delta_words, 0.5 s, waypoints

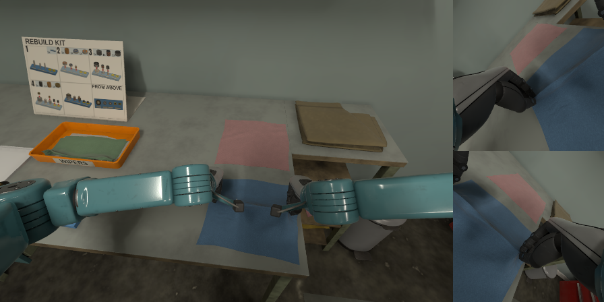R 173 502 299, -1 100 0, 13 0 99, 0, tips 15 34 123, 22 46 124, 4 51 124. L -32 503 329, 0 100 0, -13 0 -99, 1, tips 15 -43 123, 21 -55 125, 5 -63 124. Base. Head 7 45. Camera 540, 0 70 71, 100 0 0

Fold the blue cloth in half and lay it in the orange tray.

R up 58t501507498i499495498m500501500 L up 57 away 1 tipaway 0 close 1t501495498i500504499m500499500 B500500500 E501500
